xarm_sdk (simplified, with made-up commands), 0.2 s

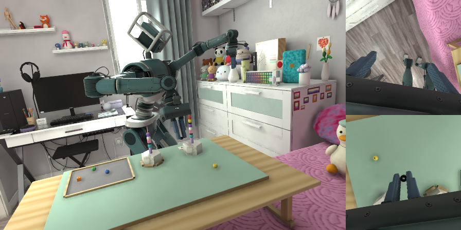R 379 -505 924, 21 -21 -96, -71 -70 0, 14. L 517 294 1134, 0 0 -100, 0 -100 0, 110. Base. Camera 649 -1224 1197, -37 90 -24, 93 35 -11
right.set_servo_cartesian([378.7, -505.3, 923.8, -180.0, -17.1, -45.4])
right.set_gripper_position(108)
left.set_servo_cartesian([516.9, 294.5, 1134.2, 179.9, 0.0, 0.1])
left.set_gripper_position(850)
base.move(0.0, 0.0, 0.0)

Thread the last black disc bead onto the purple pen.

right.set_servo_cartesian([331.8, -497.0, 945.4, -180.0, -17.0, -46.7])
right.set_gripper_position(3)
left.set_servo_cartesian([516.8, 294.5, 1134.3, 180.0, 0.0, 0.1])
